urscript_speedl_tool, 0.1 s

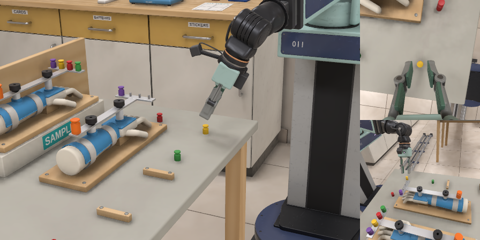R 58 467 1243, -42 90 12, 27 0 96, 28. Camera 516, -1 37 93, 100 2 0

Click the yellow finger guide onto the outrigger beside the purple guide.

speedl(in_tool([0.000, 0.000, 0.000, 0.00, 0.00, 0.00]), a=5)
rq_move(181)
